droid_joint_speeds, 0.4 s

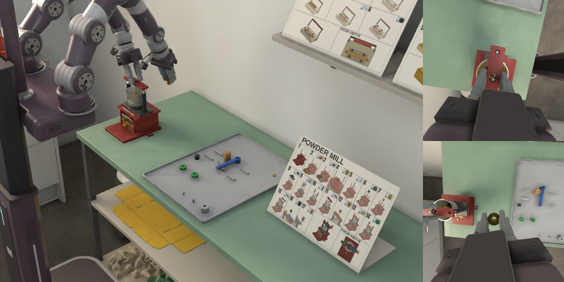R joints -11 27 11 109 5 13 -9, 506 -95 1159, 34 9 -94, 26 -97 0, 26. L joints 3 46 11 95 42 37 -129, 488 124 1071, 1 -40 -91, -100 -1 0, 32. Torso joints 908. Base. Camera -807 -1987 2276, 53 66 -52, 78 -63 0

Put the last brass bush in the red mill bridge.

[0.00, 0.00, 0.00, 0.00, 0.00, 0.00, 0.00, 0.83, 0.00, 0.04, 0.02, -0.03, 0.04, -0.03, -0.04, 1.00, 0.000, 0.000, 0.000, 0.000]
